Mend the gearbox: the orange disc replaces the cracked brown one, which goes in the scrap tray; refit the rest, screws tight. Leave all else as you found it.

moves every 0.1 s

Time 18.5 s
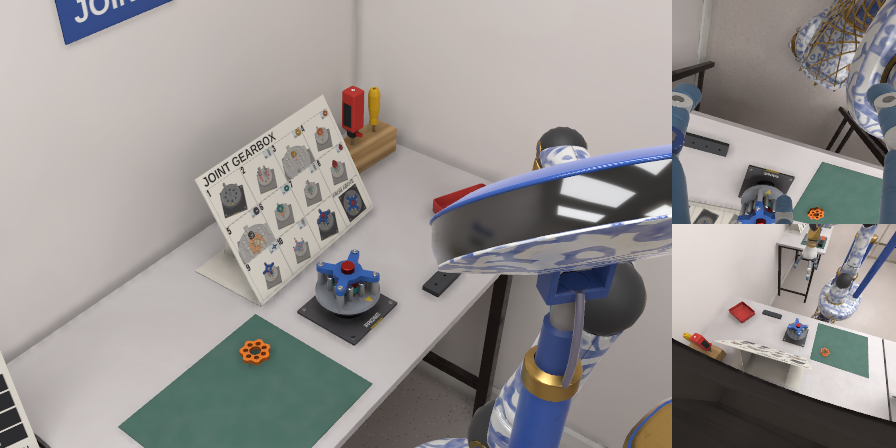C538 R583723502500600500425500434142t500418647i571541647m429541647e576659421

hold
R500498500
R500492500e500492500
R500484500e500483500
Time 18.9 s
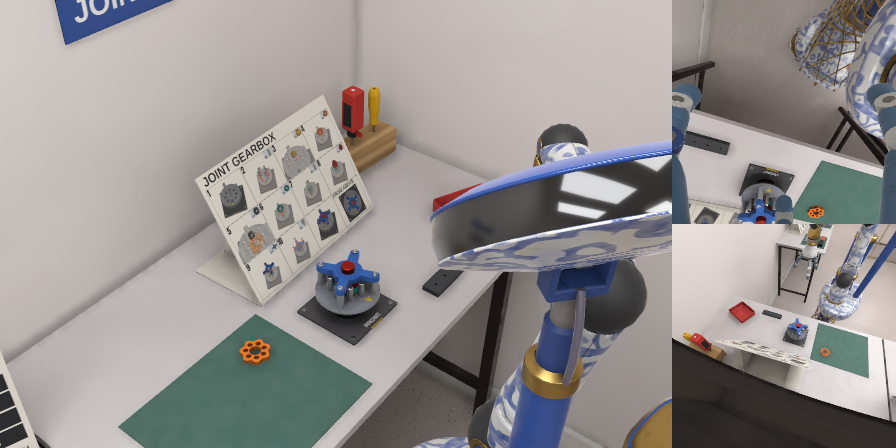C538 R583721502500600501425500434142t500418647i571541647m429541647e576658421

R500477500e500477500
R500473500e500477500
R500473500e500478500
R500477500e500478500
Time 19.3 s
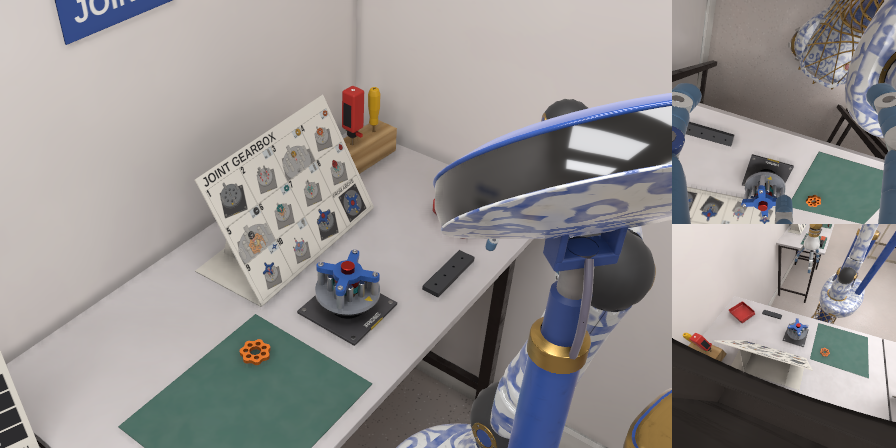C538 R583710502500600501425500434142t500418647i571541647m429541647e576648421

R500478500e500478500
R500478500e500478500
R500478500e500478500
R500478500e500478500
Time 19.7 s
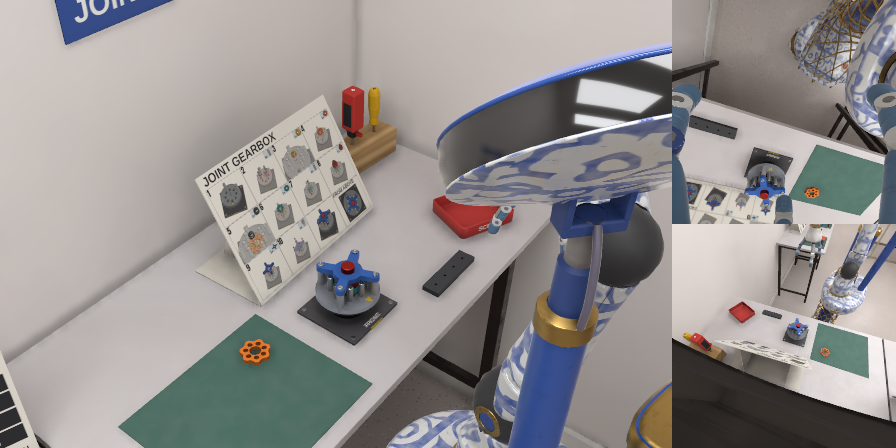C538 R583701502500600501425500434142t500418647i571541647m429541647e576639421

R500480500e500478500
R500485500e500478501
R500492500e500486501
hold
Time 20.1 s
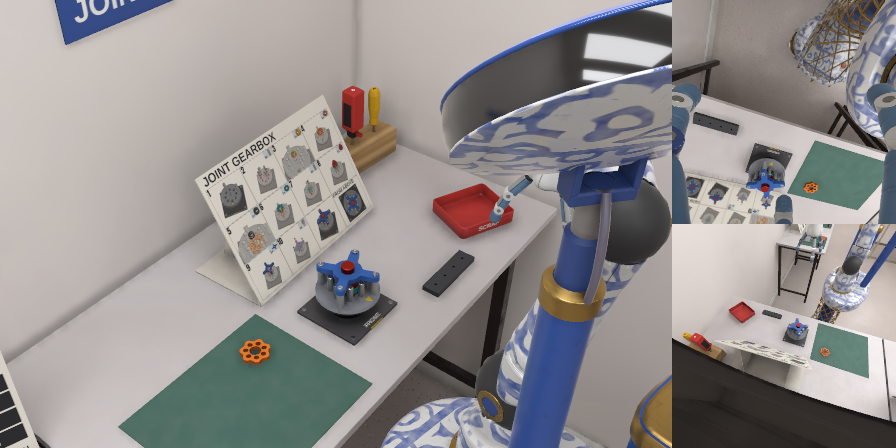C538 R583696502500600500425500434142t500418647i571541647m429541647e576631421

hold
hold
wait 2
B500498502
B500494507
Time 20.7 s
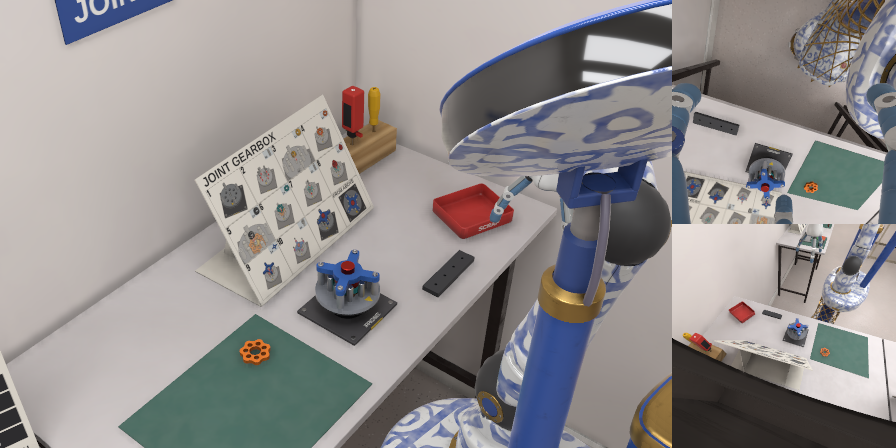C538 R583696502500600500425500433142t500418647i571541647m429541647e577631421

B500489513
B500483520
B501478526
B501473532
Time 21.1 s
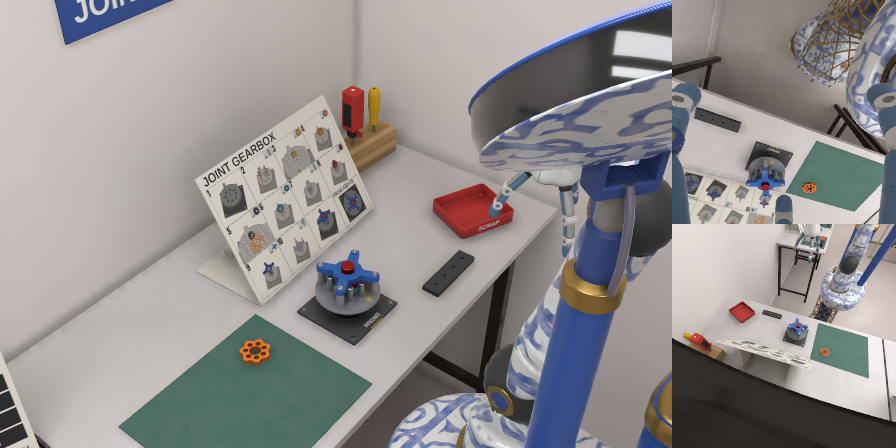C538 R584696507500600501429500430142t500418647i571541647m429541647e581631426

B501468537
B501463542
B502460547
B503456552
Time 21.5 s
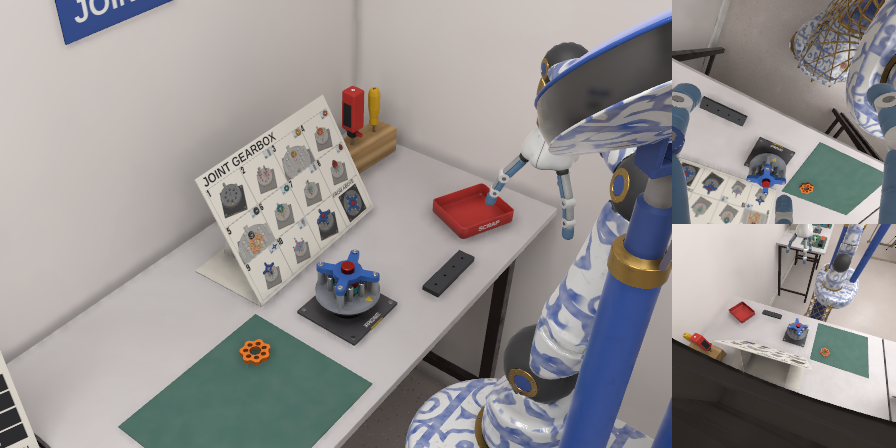C538 R584696518500600501438500422142t500418647i571541647m429541647e591631438

B503453555
R500500501 B503450558
B503448562
B503445564
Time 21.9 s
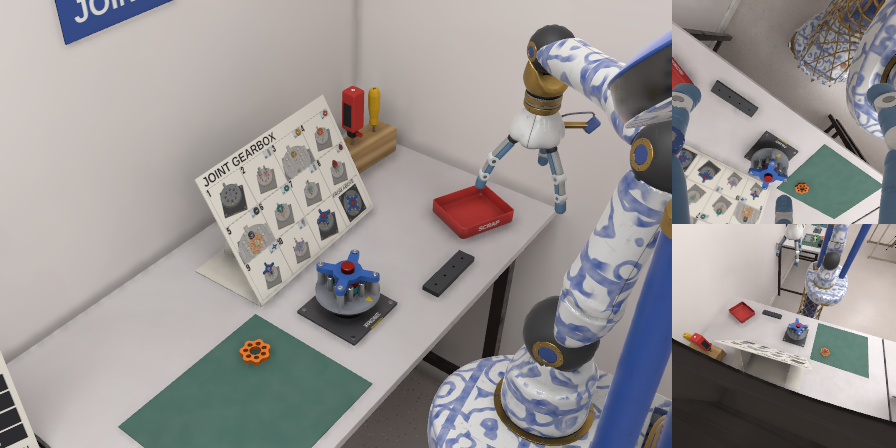C538 R582696532500600501450500413142t500418647i571541647m429541647e601631456

B503443566
B504443567
B504443568
B504442569
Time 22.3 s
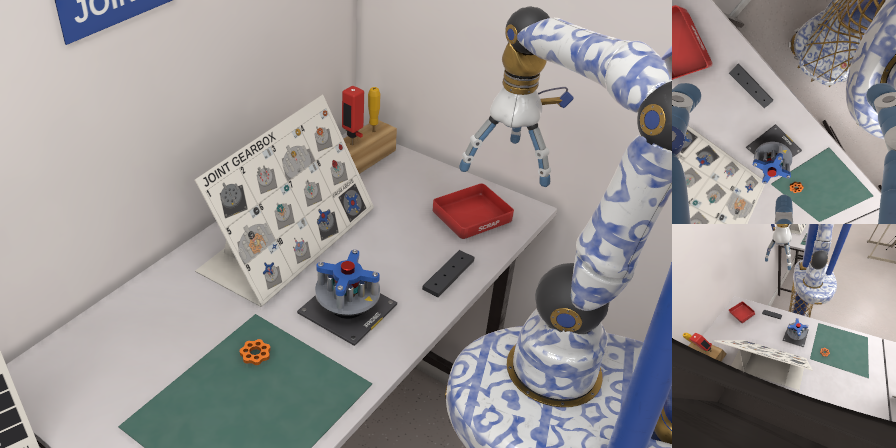C538 R575696552500600501470500405142t500418647i571541647m429541647e610631479

B504442568
B504444565
B503445564
B503447562
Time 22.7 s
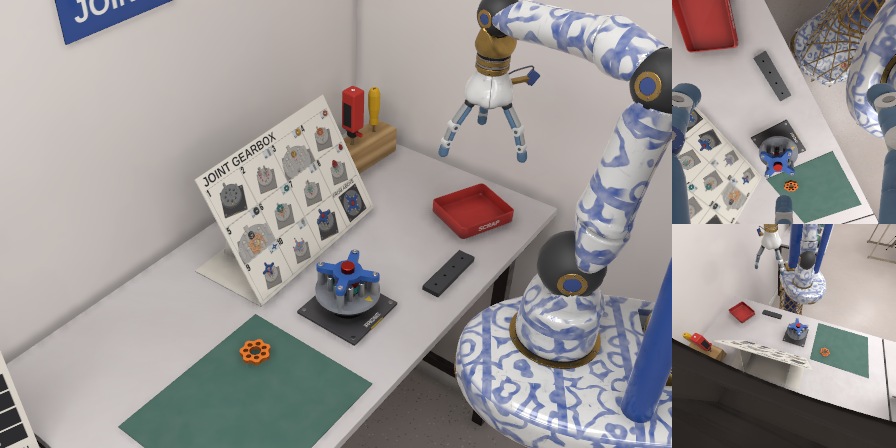C538 R565696568500600500489500401142t500418647i571541647m429541647e614631503

B503450559
B503452556
B502456551
B502460547
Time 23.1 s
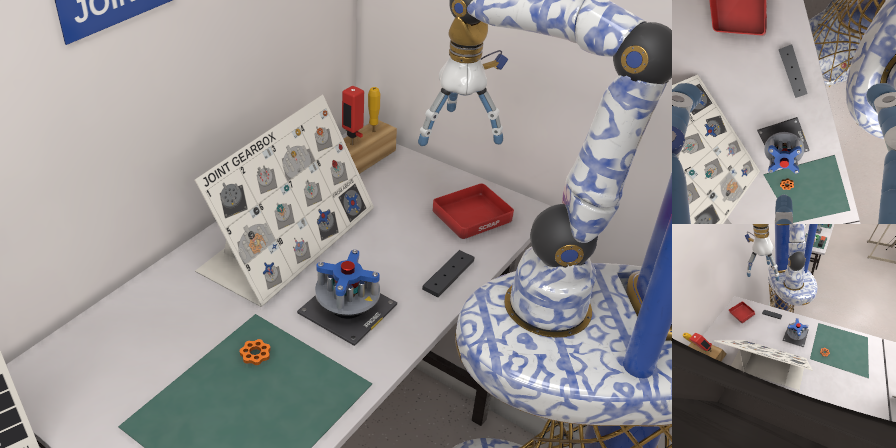C538 R555696580500600500505500400142t500418647i571541647m429541647e614631524

B501464543
B501468538
B501473531
B501477526
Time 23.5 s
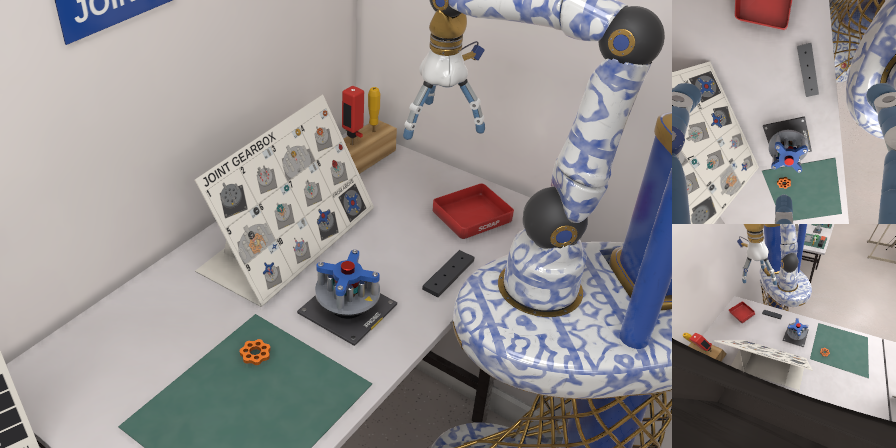C538 R548696586500600500515500401142t500418647i571541647m429541647e611631537

B500483520
B500488514
B500493508
hold
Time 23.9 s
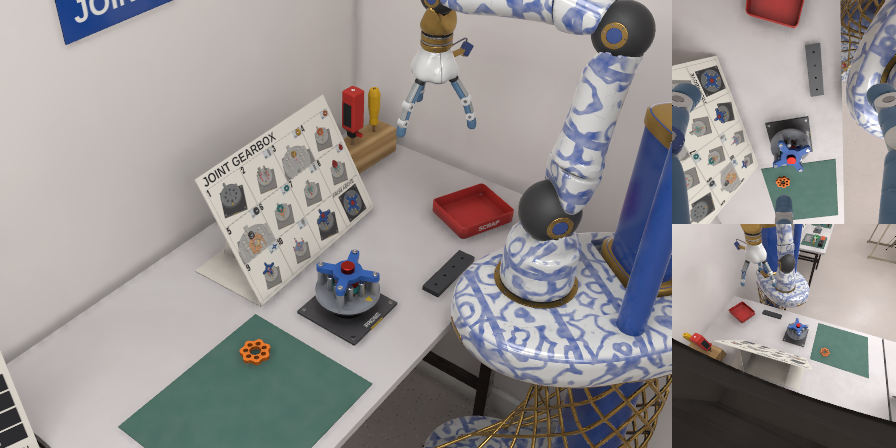C538 R543696589500600500521500402142t500418647i571541647m429541647e610631543

hold
hold
R499508506498506502500t500505500i495497500m505497500
R498517512496512503500t500511500i491495500m509495500
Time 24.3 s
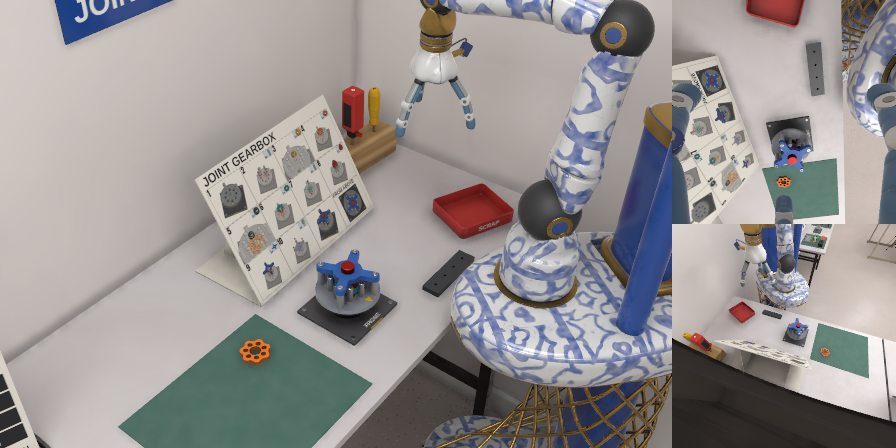C538 R543697590499600499518500402142t500419647i570540647m430540647e609631543

R498522515494516504500t500512500i490494500m510494500
R498523515494517505500t500510500i491495500m509495500
R498523516494517506500t500507500i491495500m509495500
R498523516494517506500t500505500i491495500m509495500
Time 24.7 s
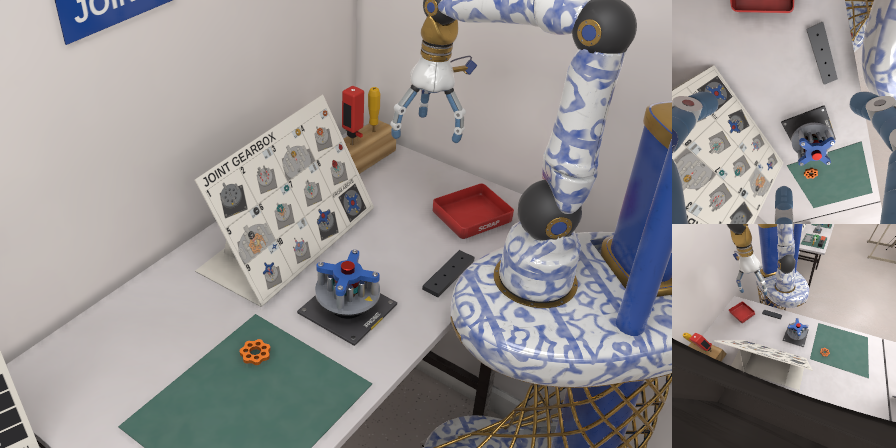C538 R542707596491599491495491401118t500433647i558533647m442533647e601630543

R498523516494518505500t500505500i491495500m509495500
R498523516494518505500t500506500i491495500m509495500
R499523516495517505500t500507500i491494500m509494500
R498524516495517505500t500508500i491494500m509494500
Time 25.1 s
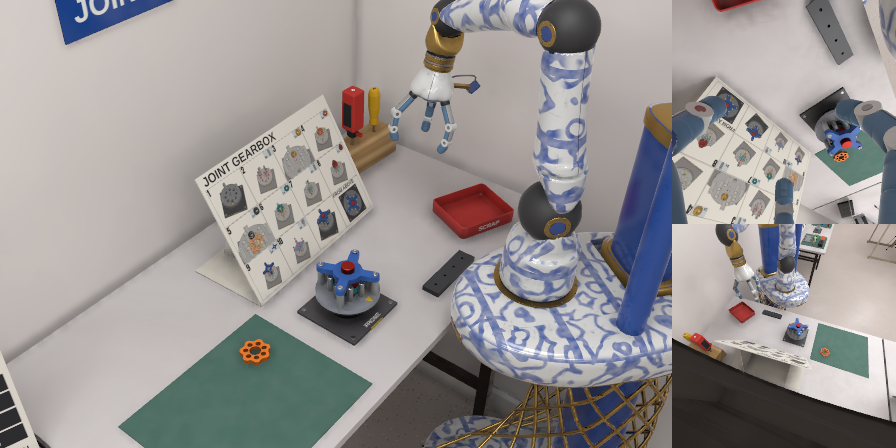C538 R541716602481597486472481406097t500440647i547527647m453527647e587630542

R498524516494517505500t500508500i490494500m510494500
R498523517494518505500t500508500i491495500m509495500
R498522517495518505500t500508500i496498500m504498500
R498522517495517505500t500508500i496498500m504498500
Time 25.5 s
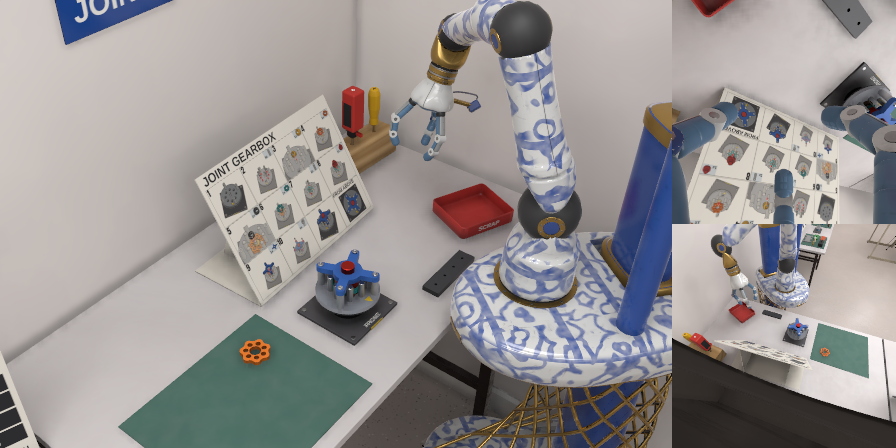C538 R540726609471594483451470418075t500450647i537521647m463521647e570633546

R496521518494517505500t500509500
R495520519494517505500t500507499i487493497m513493497e475515522
R495518519494518505500t500501500i499500500m501500500e478515522
R495517519494518506500t500502500m499501500e482515522
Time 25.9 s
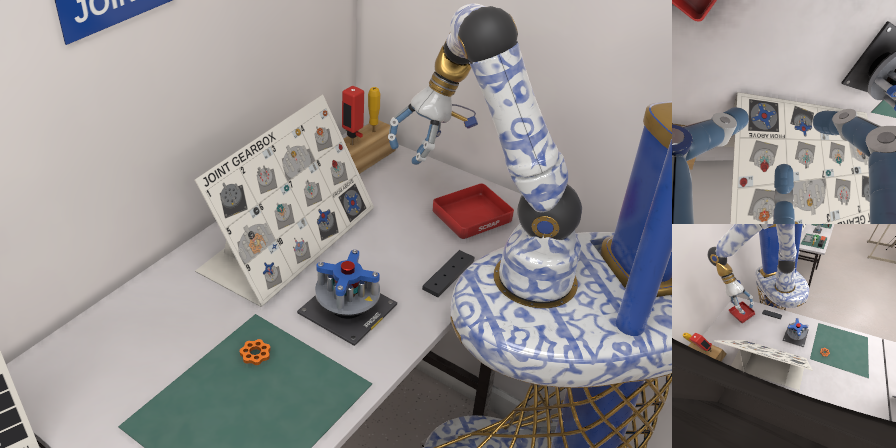C538 R538734617460590483435459436059t500458647i530517646m470517646e559640556

R494516521495517506500
R493516522495517505500
R493515521494517505500
R492514522494518505500
